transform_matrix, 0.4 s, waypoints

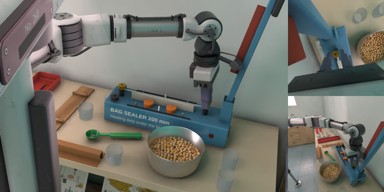R 672 -486 113, -2 -14 -99, -95 31 -2, 29. Base. Camera -300 -310 710, 85 0 -52, 4 -100 7
matrix: -0.310 -0.950 -0.024 0.672 -0.941 0.310 -0.138 -0.486 0.139 -0.020 -0.990 0.113; gripper: 0.029
base: 0.000 0.000 0.000

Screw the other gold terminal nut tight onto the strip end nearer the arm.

matrix: 0.536 -0.844 -0.027 0.673 -0.838 -0.527 -0.142 -0.485 0.105 0.099 -0.990 0.113
